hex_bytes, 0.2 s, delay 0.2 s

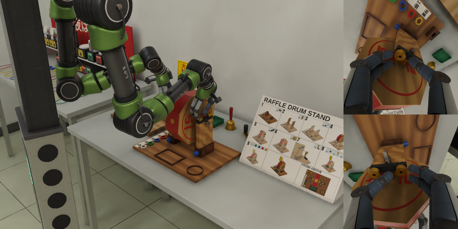R 99 683 1450, -17 97 18, -74 -1 -67, 31, tips 0 -24 145, 12 23 147, -12 23 146. L -28 679 1579, 25 97 -8, 29 0 96, 30, tips 0 25 146, 12 -23 146, -12 -23 146. Base. Camera 905, -1 43 90, 100 3 0

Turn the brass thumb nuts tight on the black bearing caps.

7FB7F9829800800800C1680080080080080080080080080080E7F784C8008047F6C2B800800800800800800800800800800800800
